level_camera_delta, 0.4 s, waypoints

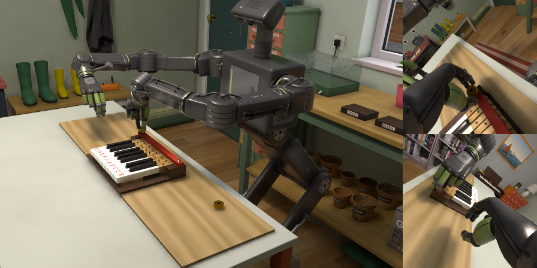R -362 557 1465, 15 96 -23, 45 -27 -85, 30, tips 15 24 124, 24 69 125, 6 69 125, -10 41 66, -22 39 60. L -195 589 1411, 1 100 0, 32 0 -95, 26, tips 14 -26 125, 24 -68 126, 5 -67 125, -10 -43 56, -22 -41 51. Base. Camera 675, 1 40 92, 100 -4 0

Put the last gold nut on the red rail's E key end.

R500500500500500500499t499501500i500500500m500500500r500500499l500500500 L500500500500500500509t501504500i500495500m501494500r500502507l500502506 B500500500
